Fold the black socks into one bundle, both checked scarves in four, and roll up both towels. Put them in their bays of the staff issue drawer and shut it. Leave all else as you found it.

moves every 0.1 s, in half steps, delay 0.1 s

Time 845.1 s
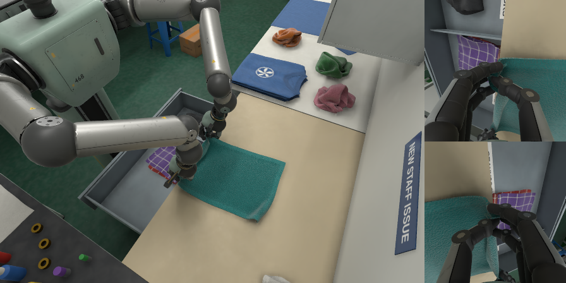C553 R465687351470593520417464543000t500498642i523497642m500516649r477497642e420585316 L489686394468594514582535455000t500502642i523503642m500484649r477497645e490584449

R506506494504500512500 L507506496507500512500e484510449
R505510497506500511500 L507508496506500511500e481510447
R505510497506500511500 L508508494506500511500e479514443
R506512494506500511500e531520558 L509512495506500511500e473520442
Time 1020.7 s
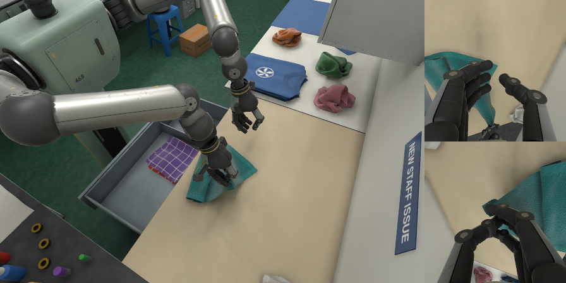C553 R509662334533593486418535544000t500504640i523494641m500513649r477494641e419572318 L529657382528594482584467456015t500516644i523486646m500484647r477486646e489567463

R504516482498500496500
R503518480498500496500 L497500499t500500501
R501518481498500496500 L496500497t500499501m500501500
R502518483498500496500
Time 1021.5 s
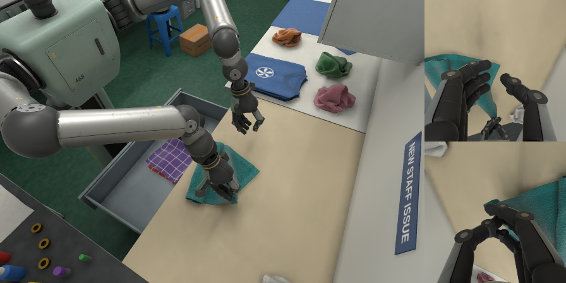C553 R511670326538591483420541544000t500504640i523494641m500513649r477494641e418577315 L529658381527595483584468456016t500518645i523484646m500484647r477485647e489568462

R500518482497500495500 L497500499
R500518482 L497500499501500502500
R498518483498502496500
R498518483 L497500499t500503500i500496501m500496500r500496500
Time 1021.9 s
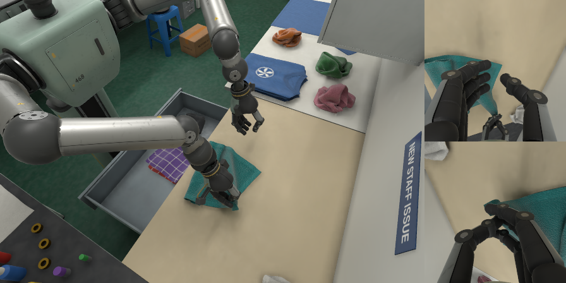C553 R512675322540590481421544543000t500504640i523494641m500513649r477494641e417580313 L529658381526595483584469456015t500517645i523484646m500484647r477485647e489568462

R499518485499500498500 L497500499t500507500i500493501m500493500r500492500
R499518485i500499500r500499500 L497500499501500502500
R498520483t500510494 L497502499
R497522481 L496502497501500502500
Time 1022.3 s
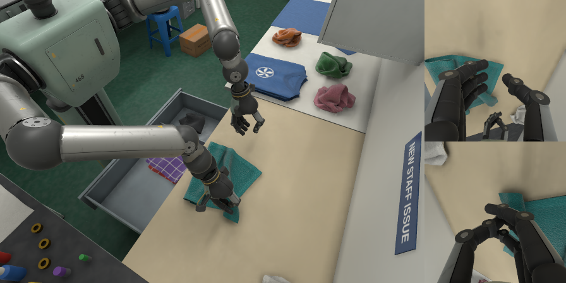C553 R512679319541589480422545543000t500505639i523494641m500513649r477494642e417583312 L529659380525595483584470456025t500522645i523479647m500479647r477479647e489568461

R497520481t500500501i500505502m500484494r500505502 L496504497501500502500
R496520484t500498501i500506503m500486495r500506503 L496504497501500502500
R496522484t500496502i500507503m500487495r500507503 L496504500501500502500
R496520484t500497502m500488496 L496504500501500502500
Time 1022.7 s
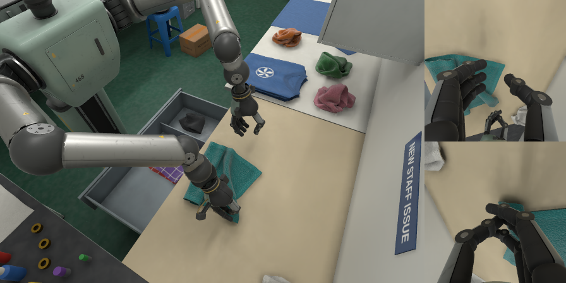C553 R512684315541589480422545543000t500504640i523496643m500512649r477496643e417586311 L529660380524596484585471455029t500524645i523478647m500478647r477477647e489569459

R496518484t500498501m500489496 L496506497501500502500
R492518486t500497501i500502501m500491496r500502501 L496506497501500502500
R493516488t500494503i500503502m500493498r500503502 L496506497501500502500r500501500
R492516489502500504500t500494502m500493497r500502501 L496506497502500504500t500503500i500497500m500497500r500497500
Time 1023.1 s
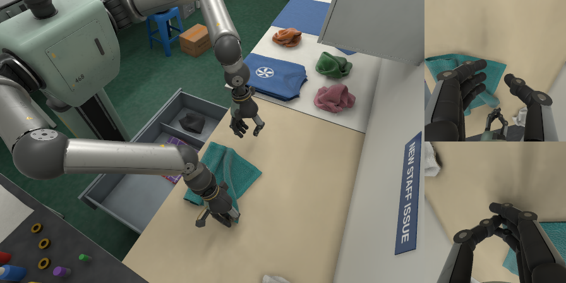C553 R512689311541589481422545543000t500501641i523500645m500511649r477500645e416589310 L528662379522596485585473455029t500524645i523478647m500478647r477477647e489570458

R487514493506500511500 L495506496t500505500i500494500m500494500r500495500
R482514496508500516500m500494497 L494508494502500504500t500505500
R478512498508500516500 L494510494502500504500
R476512502508500516500t500503499i500497499m500492497r500498499 L494510494502500504500
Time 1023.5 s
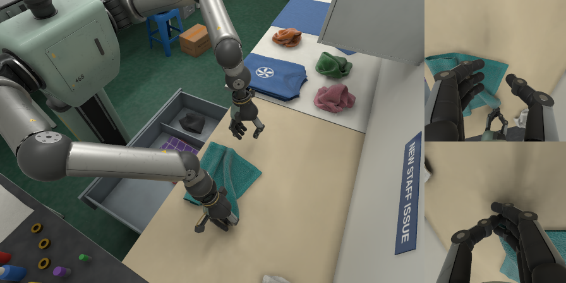C553 R509692309535592484419539545000t500497642i523503646m500510649r477502646e417591311 L528664378520597486586476455037t500528645i523473647m500473647r477473647e489571455

R475508504508498516500t500512494i500493496m500487494r500493497 L494510494502500504500t500500499i500501500m500501500r500501500
R477504508508498516500t500519489i500489494m500483492r500489495 L494510494502500504500t500503500i500498500m500498500r500497500
R480502509508500516500m500482492r500491496 L495508496502500504500
R481502510508500516500t500515491r500495497 L496506497i500497499
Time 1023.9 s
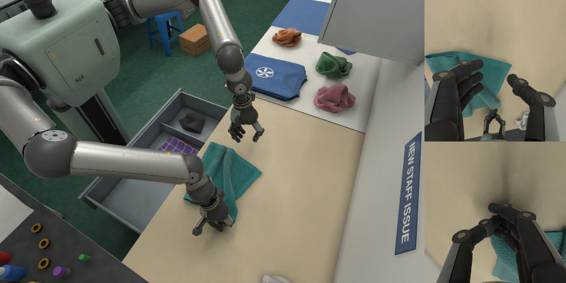C553 R504695310524597490415526546000t500501640i523497643m500510649r477497643e419592313 L527666376517598488587479454040t500529645i523472647m500472647r477472647e489573452

R481502510508500514500t500513492i500499499m500480491r500499499 L495506496501500502500m500499499
R482502512508500514500t500513493 L495508496
R479500511508500514500i500500501m500479491 L495508496501500502500
R477500512508500514500i500500501 L496506497501500502500m500499500
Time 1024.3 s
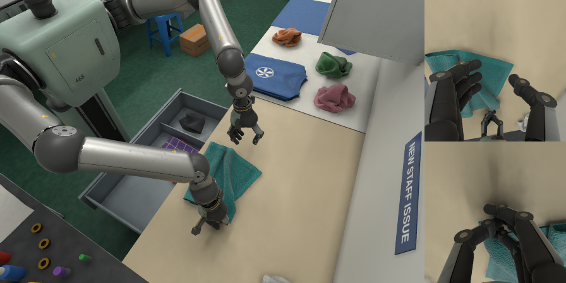C553 R501696312513599496413513547000t500504640i523492640m500511649r477492641e421593316 L526668375516598489587481454044t500532645i523469646m500470647r477470647e489574450

R477500512508500514500t500513492 L495506498
R482498509506500511500 L495504498501500502500
hold
Ri500499500r500499500
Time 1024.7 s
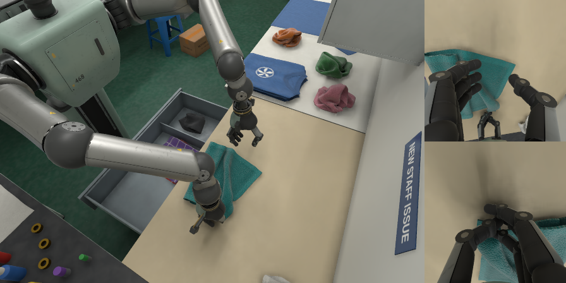C553 R497696314503600501412502547000t500504640i523492641m500512650r477492641e424594320 L526670374514598489587483454044t500532645i523469646m500470646r477470647e488575448

Rt500513492
Rm500477490
hold
R496498502t500514491
hold
R496498502i500499500m500476490r500499500
hold
Rt500514491
R496498502i500499499m500475489r500499500
Rt500515491i500499499
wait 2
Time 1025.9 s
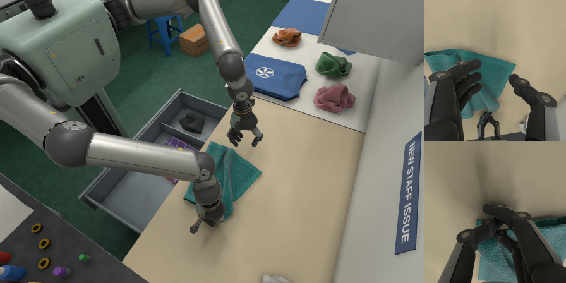C553 R496696314503600501412502547000t500505641i523490641m500513650r477490641e424594320 L526670374514598489587483454044t500532645i523469646m500470646r477470647e488575448

Rm500474489
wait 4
Rt500515489
hold
hold
hold
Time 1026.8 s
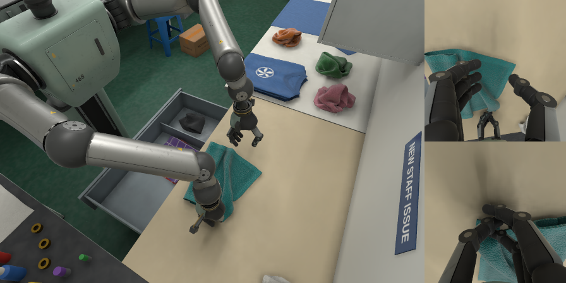C553 R496696314503600501412502548000t500506642i523490641m500514651r477490641e424594320 L526670374514598489587483454044t500532645i523469646m500470646r477470647e488575448

hold
hold
hold
hold
Rt500515490
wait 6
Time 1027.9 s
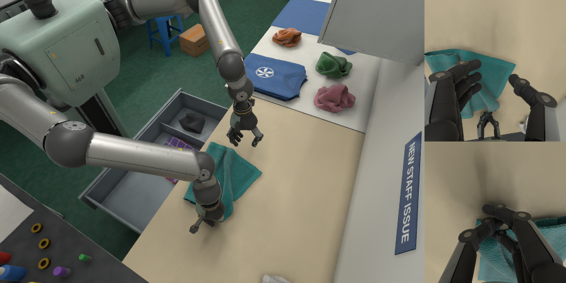C553 R496696314503600501412502548000t500506642i523490641m500514651r477490641e424594320 L526670374514598489587483454044t500532645i523469646m500470646r477470647e488575448

hold
hold
hold
hold
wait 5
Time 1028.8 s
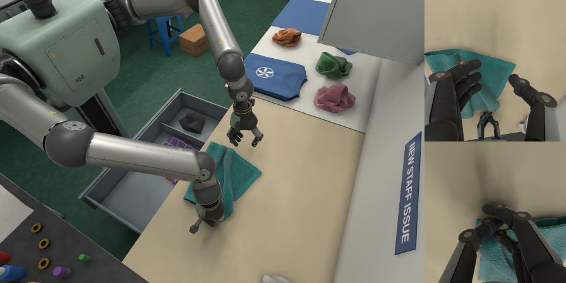C553 R496696314503600501412502548000t500506642i523490641m500514651r477490641e424594320 L526670374514598489587483454044t500532645i523469646m500470646r477470647e488575448

hold
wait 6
R496498502
hold
hold
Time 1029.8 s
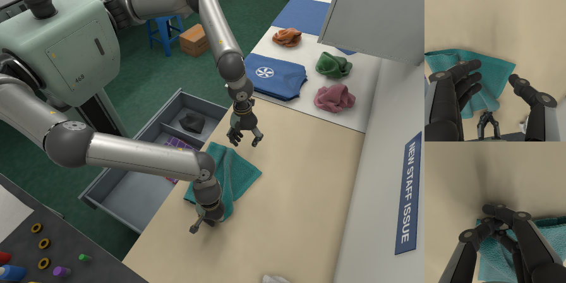C553 R496696314503600501412502547000t500505642i523490641m500514651r477490641e424594320 L526670374514598489587483454044t500532645i523469646m500470646r477470647e488575448

hold
hold
hold
hold
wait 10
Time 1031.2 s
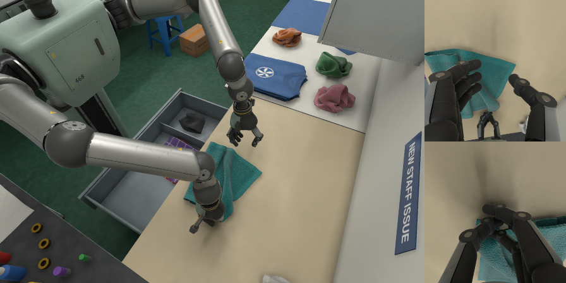C553 R496696314503600501412502548000t500506642i523490641m500514651r477490641e424594320 L526670374514598489587483454044t500532645i523469646m500470646r477470647e488575448

hold
hold
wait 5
R496486500t500514491m500477491 L492500502499500498500t500499500i500501500m500501500r500502500
R494474497499500498500t500508493i500504502m500479491r500504502e496482497 L487502505i500500501r500501500
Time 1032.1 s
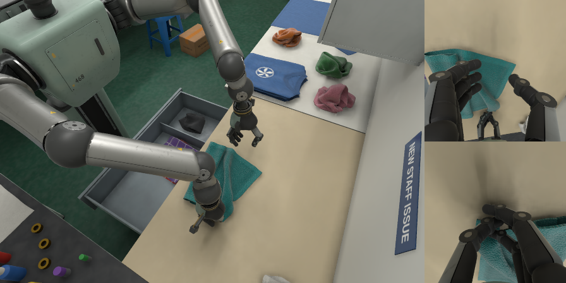C553 R496696314503600501412502548000t500506642i523490641m500514651r477490641e424594320 L526670374514598489587483454044t500532645i523469646m500470646r477470647e488575448

R494470497498500496500t500492500i500516505m500491495r500516505e494476492 L482504505498500496500t500495499i500502500m500502500r500503499
R495470498498500496500t500479503i500522505m500504497r500522505 L482506505498500496500t500498500i500501500m500501500r500502500
R496474500498500496500t500482503m500508498r500518503 L480506506498500496500
R498476501498500496500t500494502i500502502m500491497r500502502 L480508506t500496500i500503500m500503500r500503500
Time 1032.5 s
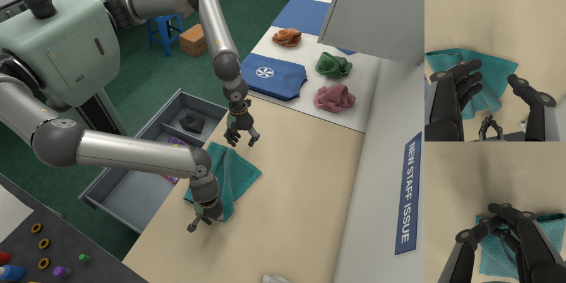C553 R496690314505600500412504547000t500500642i523502644m500513649r477502645e422589317 L523671375516598488587480454041t500529645i523470647m500471646r477472647e489575451

R494478506497500495500t500500501i500500501m500492498r500499501 L479510507499500498500t500497500
R490478510495500491500t500499500i500501501m500495499r500501501 L479512507t500499500i500501500m500501500r500501500
R483478516494500489500t500493500i500507500m500504499r500507500 L474512507499500498500t500496499i500502500m500502500r500503500
R478478523494500489500t500490500i500510500m500509500r500510500 L472514506t500499500i500503500m500502500r500501500
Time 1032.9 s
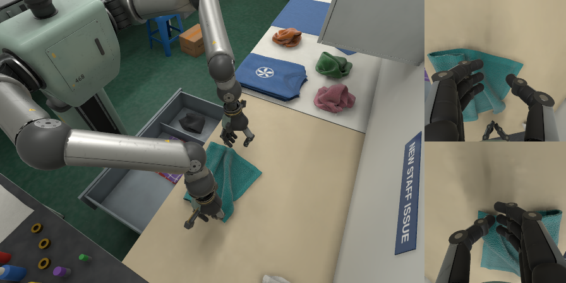C553 R495686314509600498412509547001t500491645i523508646m500509647r477508647e418585313 L519673376517598488587479455036t500527645i523472647m500473646r477474647e490576453

R476480524495500491500t500488500i500512500m500511500r500512500 L472516508t500497500i500501500m500501500r500501500
R475482529497500490500t500489500i500511500m500511500r500511500 L474518507499500498500t500501500i500502500m500501500
R477486528494500489500t500492500 L476516506i500501500
R479490525494500489500t500499500i500499500m500499500r500500499 L476514506
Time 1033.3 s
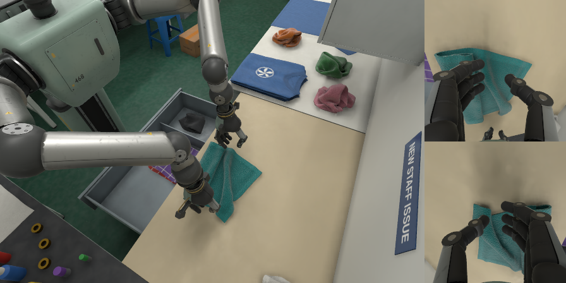C553 R490682320516598494413517547022t500480645i523520646m500520647r477520647e411580307 L513677377519597487586477455033t500525645i523474647m500475646r477475647e491578455

R481496524t500498500i500501500m500501500r500501500 L478514505
R484500522t500497500i500502500m500502500r500502500 L478514505
R485504519500500500500 L480514506
R485506519 L480514506
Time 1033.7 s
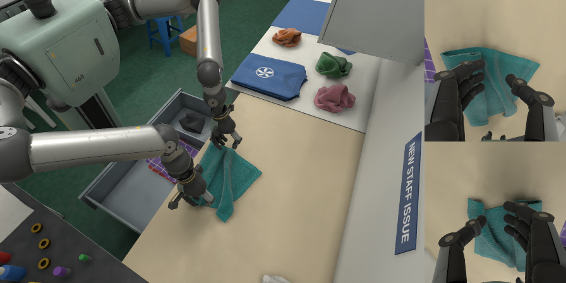C553 R486681325521597492414522547029t500476645i523522646m500522647r477522646e408579304 L509681378519597487586477455034t500526645i523475646m500475646r477475647e491579455

R485508519 L480514504e499502494
R488512520499500498500r500501500 L481512503
R490516519 L483510502
R490516519 L483512502
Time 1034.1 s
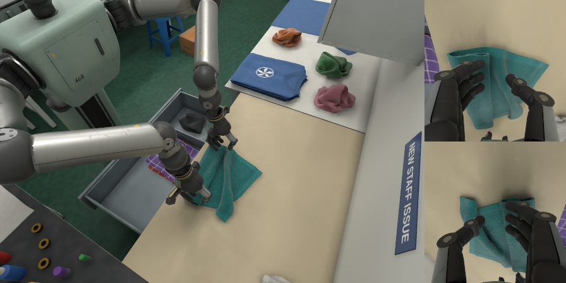C553 R484683328521597492415523547033t500474645i523524646m500524647r477524646e408580304 L505684379519597487586477455034t500527645i523475646m500475646r477475647e491580455

R492508511
R496502505 L496500502
hold
hold
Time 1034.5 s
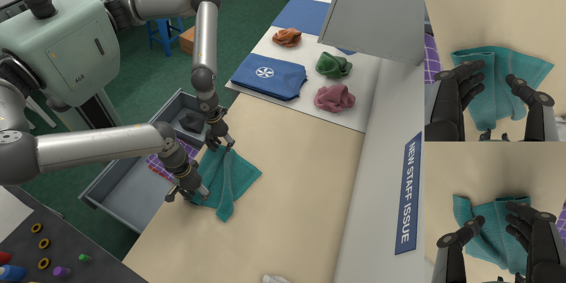C553 R482686331522597492415523547033t500474645i523524646m500524647r477525646e409582304 L503686379519597487586477455034t500527645i523475646m500475646r477475647e491581455

hold
hold
R500498500
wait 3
R501504502 L496504502
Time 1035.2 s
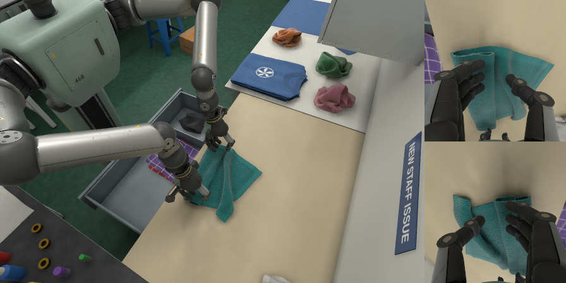C553 R483686331522597492415523547033t500474645i523524646m500524647r477525646e409582304 L503686379519597487586477455034t500527645i523475646m500475646r477475647e491581455

R500510500501500502500 L496510502
R500514500 L498514501501500502500
R500514500501500502500 L498514501
R502512504 L496514502501502502500
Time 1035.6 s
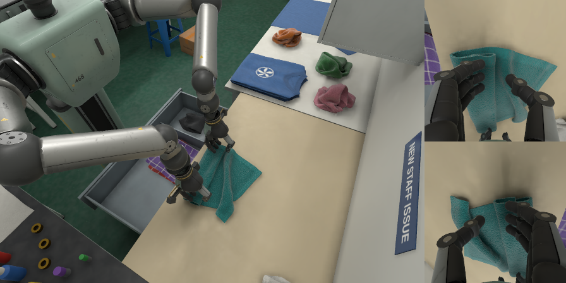C553 R483689331521598492414522547033t500474645i523524646m500524647r477525646e410583304 L503688379518598487587478455034t500527645i523475646m500475646r477475647e491582454

R505510509 L498512501
R506512511 L497512499500500500500
R503512510 L497512499
R501510506 L497510499499500498500
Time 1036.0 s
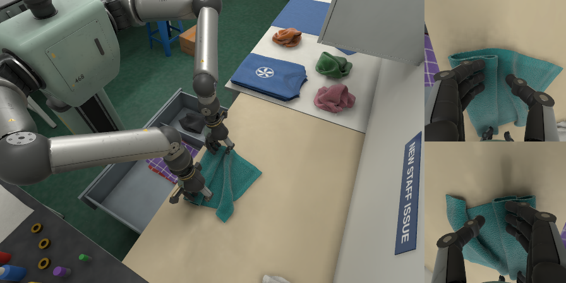C553 R484692332520598492414521547033t500474645i523524646m500524647r477525646e411585306 L503691379517598488586479454034t500527645i523475646m500475646r477475647e491584453

R499506503498500496500 L498506501498500496500
R498504501 L496504502497500495500
R496504502498500496500 L496506502497500495500
R498506501498500496500 L498506501497500495500
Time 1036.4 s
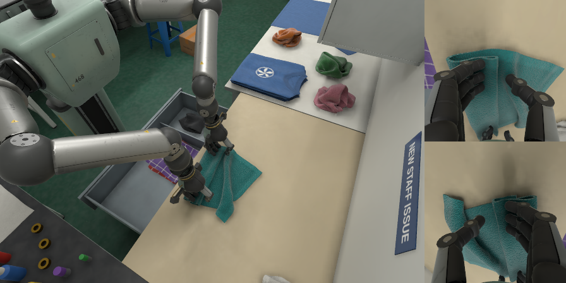C553 R485693333522597491415523547033t500474645i523524646m500524647r477525646e412586306 L503693379520597486586476455034t500527645i523475646m500475646r477475647e491585453

R498506501498500496500i500501500 L498506501
R495504503m500501500 L495506503499500498500
R489502506499500498500 L493504504
R486502508 L491504505m500499501
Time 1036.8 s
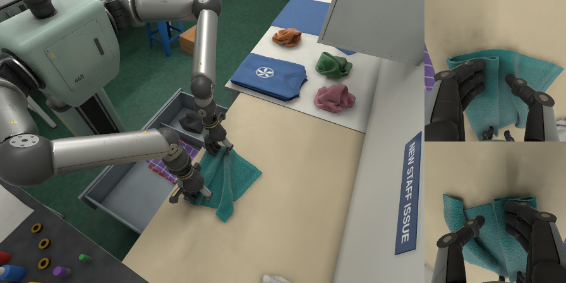C553 R484694333524597490415526546032t500474645i523524646m500523646r477524646e412587306 L502694379522596485585474455032t500527645i523477646m500476646r477477646e492586454

R486502508i500502501m500502501r500502501 L491502505i500497501
R486502508m500503501 L489502506m500497501r500497500
R484502508i500503501r500503501 L489502506i500496502m500496501r500496501
R484502508m500504501e501494502 L489502506i500495502
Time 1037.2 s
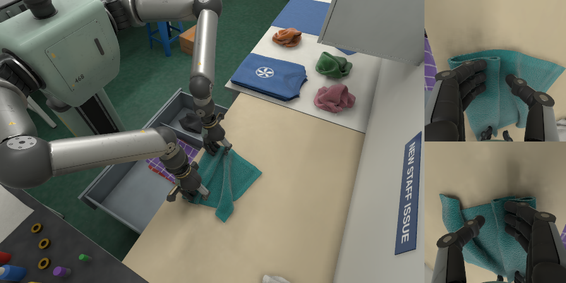C553 R482694334524597490415526546032t500474645i523523646m500523646r477523646e411587305 L501694380522596485585474455031t500527645i523478646m500478646r477478646e492586454

R484502508i500504501r500504501e501494502 L490502507m500495501r500495501
R484500508e500500500 L490502507i500494501r500495501
R486502508m500504501r500504501 L489504508
R486502508i500504501m500505501r500504501 L488504507i500494501m500495501
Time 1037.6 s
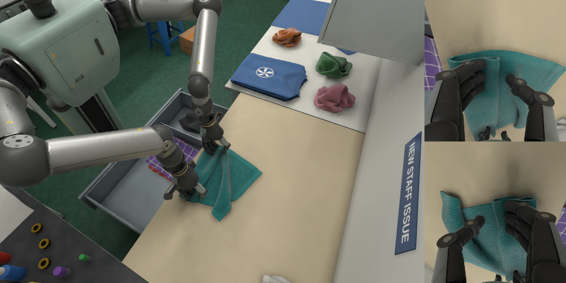C553 R479694336524597490415526546032t500474645i523524646m500524646r477524646e410586304 L499694381522596485585473455033t500527645i523477646m500476646r477476646e492586455

R484502508 L488504507i500494501
R484502508r500504501 L489504506m500495502r500496502
R486502508 L490504507i500494502
R485502506 L489504508i500494502
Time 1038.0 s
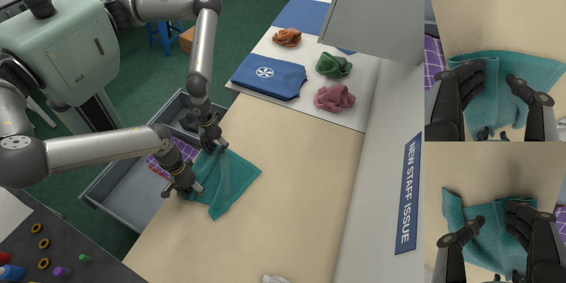C553 R477694337524597490415526546034t500474645i523525646m500525646r477525647e410586304 L498694381522596485585473455033t500527645i523476646m500475647r477475647e492586455

R483504507m500504502 L489504508r500496501
R484504508 L488504507i500494501
R484502508i500504502 L489504506
R486502508 L489504506
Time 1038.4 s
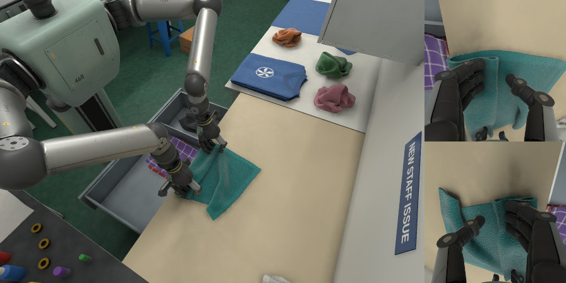C553 R474694338524597490415526546034t500474645i523525647m500525647r477525647e409585303 L496693382522596485585473455034t500527645i523475647m500475647r477475647e492586456

R486504508i500503501 L489506506
L492506506
R493504504m500503501 Lm500496500
Rm500503500 Lr500496500
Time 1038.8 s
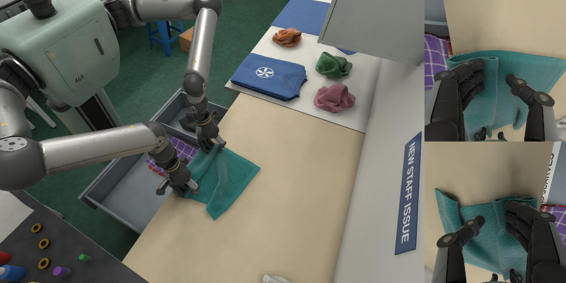C553 R473694339524597490415526546034t500474645i523525647m500525647r477525647e408585303 L495694383522596485585473455034t500527645i523475647m500475647r477475647e492586456

L495504503
hold
R496504502501500502500t500501500i500503501 L495506503501500502500
R496506502505500509500 L497506504505500509500
R496508502508500514500i500501500m500501500r500500501 L499508503508500516500i500498500m500498500r500499500
R496508500508498516500t500501500i500500499m500500501r500499500 L500508500509500518500t500497500i500501500m500501500r500501500
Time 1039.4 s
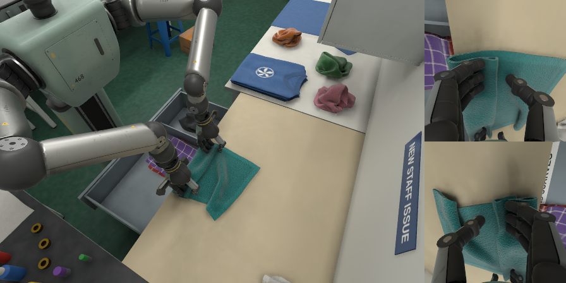C553 R473694339522597491415523547033t500474645i523525647m500525647r477525647e409586303 L495694383520597487586476455034t500527645i523475647m500475646r477474646e492586456

R496508500509498518500i500499500m500501500 L498508501509502518500t500501500i500499500m500499500r500499500
R498508501509500518500t500501500m500500501r500499500 L500508500509500518500t500497499i500501500m500501500r500501500
R498508501509500518500 L501508502509500518500t500501500i500499501m500499501r500500501
R498508501509500518500t500501500i500501501m500500501 L501508502509500518500m500499501
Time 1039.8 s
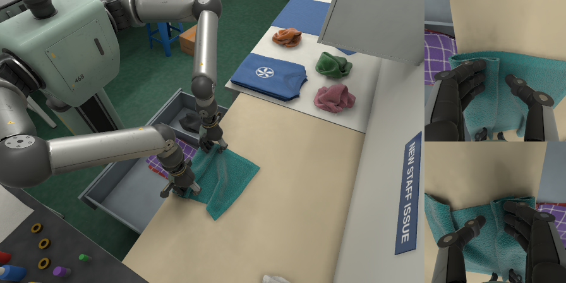C553 R473695339510600498412509547030t500475645i523522646m500522646r477522646e411587305 L495695383506600494588491453032t500526644i523477646m500476646r477476646e491587453

R498506501508500516500t500503500i500499501m500500501r500500501 L500508500508500516500t500499501i500500501m500500501r500501501
R495506503t500504499i500499500m500499500r500499500 L498506501505500509500t500498500r500500501
R492506502502500504500t500501500i500501500m500500501r500500501 L496504505t500496499i500501500m500501500r500501500
R492504502t500501500i500501500m500501500r500501500 L496504505501500502500t500496499i500501500m500501500r500501500
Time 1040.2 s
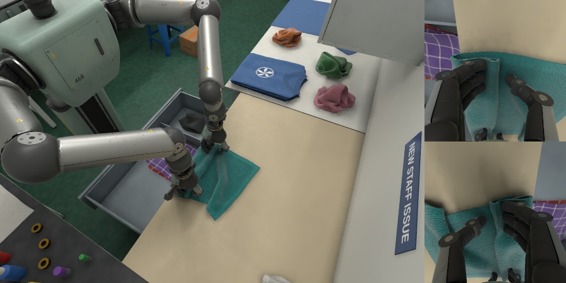C553 R473696339499600504412498547025t500477645i523520646m500520646r477520646e414588308 L496695383496600499588503453030t500525645i523478646m500477646r477477646e491589449

Rt500503499i500500501m500500501r500499500 L496504505t500496499i500501500m500501500r500501500
R493504504t500502500m500499501r500499501 L495504503
R493504504501500502500t500500501i500502501m500501501r500502501 Lt500502501i500498501m500498501r500499501
Rt500503499i500501500m500500501r500500501 L496504505501500502500t500500501i500500501m500501501r500501501
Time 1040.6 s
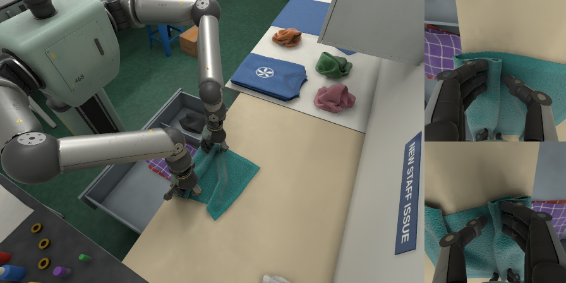C553 R472696340499600504412497548021t500479644i523518646m500517646r477517646e414588308 L495696383495600500588505453024t500521644i523480645m500480645r477480646e491589449

R493504504t500501500i500500501m500499501r500500501 L496504505t500499500i500499501m500499501r500500501
R493504504501498502500t500505500i500498501r500498501 L495504503t500501500i500498501
R493504504t500502499i500501501m500501500r500501500 L496504505t500498500i500500501m500501501r500502500
R493504504499500503500t500499500i500502501m500501500r500501500 L494504506501500502500t500500501i500498501m500499501r500499500
